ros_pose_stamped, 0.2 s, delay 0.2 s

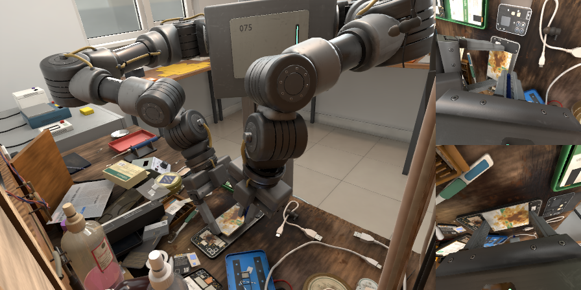R 512 -106 21, 31 40 -86, -77 63 2, 84. L 538 -68 51, -21 -26 -94, 60 72 -34, 8. Base. Camera 936 -35 425, -87 -16 -47, -12 99 -11
right_pose: {position: {x: 0.5121, y: -0.1060, z: 0.0213}, orientation: {x: -0.412, y: 0.873, z: 0.121, w: 0.232}}
right_gripper: {position: 0.0841}
left_pose: {position: {x: 0.5384, y: -0.0684, z: 0.0506}, orientation: {x: -0.335, y: -0.927, z: 0.161, w: 0.057}}
left_gripper: {position: 0.0083}
base: {forward: 0.0000, left: 0.0000, turn_left: 0.000}

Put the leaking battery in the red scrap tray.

right_pose: {position: {x: 0.5126, y: -0.1062, z: 0.0182}, orientation: {x: -0.414, y: 0.873, z: 0.112, w: 0.232}}
right_gripper: {position: 0.0764}
left_pose: {position: {x: 0.5495, y: -0.0556, z: 0.0663}, orientation: {x: -0.335, y: -0.927, z: 0.162, w: 0.058}}
left_gripper: {position: 0.0002}
base: {forward: 0.0000, left: 0.0000, turn_left: 0.001}
